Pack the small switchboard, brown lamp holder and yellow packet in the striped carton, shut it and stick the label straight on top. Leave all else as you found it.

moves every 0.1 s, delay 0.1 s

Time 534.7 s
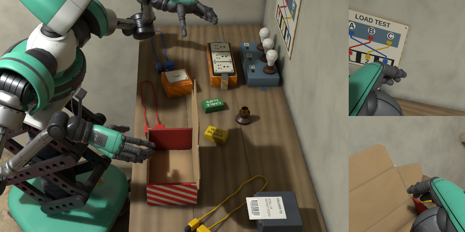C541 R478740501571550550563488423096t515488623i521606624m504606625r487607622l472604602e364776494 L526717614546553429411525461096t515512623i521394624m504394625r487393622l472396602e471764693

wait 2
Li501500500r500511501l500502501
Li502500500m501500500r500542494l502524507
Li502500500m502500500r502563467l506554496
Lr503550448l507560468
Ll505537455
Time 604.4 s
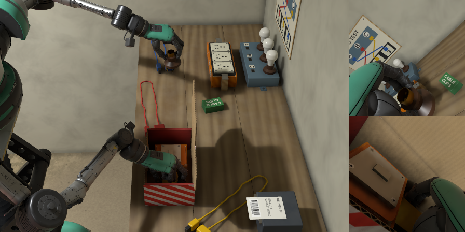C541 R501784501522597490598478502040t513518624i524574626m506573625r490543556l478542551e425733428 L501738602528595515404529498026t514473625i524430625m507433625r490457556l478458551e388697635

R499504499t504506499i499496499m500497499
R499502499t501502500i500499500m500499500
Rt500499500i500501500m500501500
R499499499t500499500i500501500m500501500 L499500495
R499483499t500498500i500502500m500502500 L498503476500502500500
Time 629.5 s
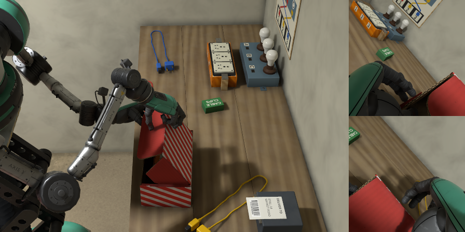C541 R496739515498600500597502526052t515512624i524580625m506580625r490541566l479539559e432731443 L491760540585527455454497411022t515473625i524435626m506437626r490458558l478459552e381750599

Lt500499500i499500500l501501506
Rt500502500 Lr500501505
Lt500499500r500500502l501501504
Li500501500r500500502
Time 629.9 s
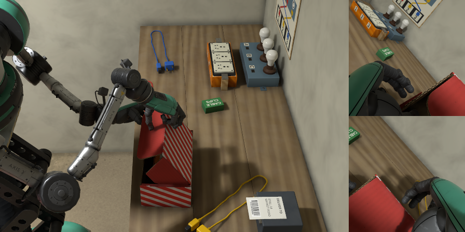C541 R496739515498600500597502526052t515513624i524580625m506580625r490541566l479539559e432731443 L491760540585527455454497411027t515474625i523432626m506432625r490460565l479461558e381750599

Rt500503500 L496500500r500500501
L481497503501501500500
L469495508501503501500
L482496515504507505500
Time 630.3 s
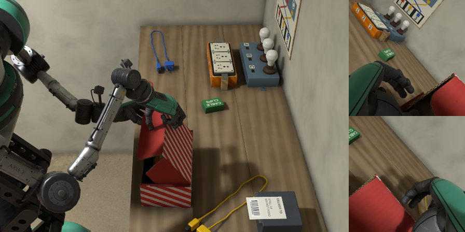C541 R496739515498600500597502526052t516513624i524580625m506580625r490541566l479539559e432731443 L486759541584528454453497412026t515474624i523433626m506432625r490460566l479461560e378749600

L505498519507512508500m500501500e509469539
Rt500503500 L519498521508515509500
L522499521508516509500
Rt500503500 L521499521508516509500
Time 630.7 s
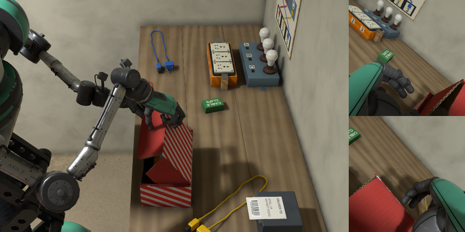C541 R496739515498600500597502526052t515513624i524580625m506580625r490541566l479539559e431731443 L488758549571542443438499422026t515474624i523433626m506433625r490460566l479461560e379738615

L520498521508515509500t500499500i500501500
L520498520508515510500
Rt500504500 L520499520509516510500
L519499519509516508500
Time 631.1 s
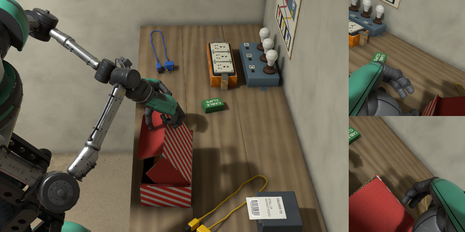C541 R496739515498600500597502526051t515513624i524580625m506580625r490541566l479539559e431731443 L496758558550558435422497438025t515473624i523434626m506433625r490460566l479461560e386723626

L518500517508516507500
Rt499504500 L515500514508517506500
L512500512508517505500
L509501508508517503500
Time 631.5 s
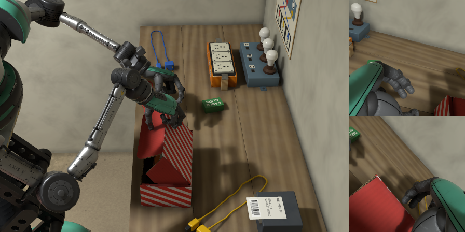C541 R496739515498600499597502526051t515513625i524580625m506580625r490541566l479539559e431731443 L503758566527569433409496458024t515473624i523434626m506433625r490460566l479461560e394711629

L506502504508518500500
L502502499507519497500
L498503495506518496500
L494504492505518494500
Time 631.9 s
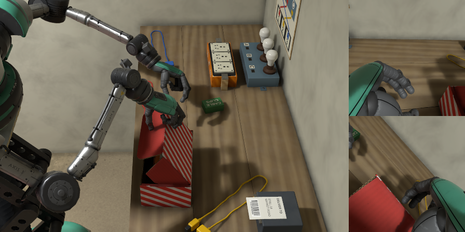C541 R496739515498600500597502526051t515513625i524580625m506580625r490541566l479539559e431731443 L505758568511576436401500483024t515473624i523434626m506433625r490460566l479461560e399706629

L490504489504518493500
L488504486503517491500
L486504484502516490500
L484505482501516489500
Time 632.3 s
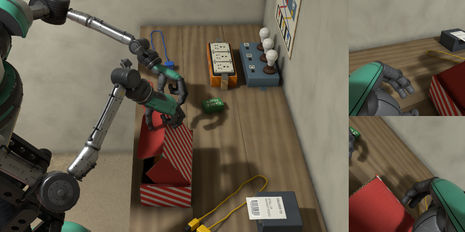C541 R496739515498600500597502526051t515513625i524580625m506580625r490541566l479539559e431731443 L501760564504579438401512509024t515473624i523434626m506433625r490460566l479461560e400708628

L482505481501516488500
Rt500504499 L482505481500516488500
L482505481500516488500
L482505481500516488500
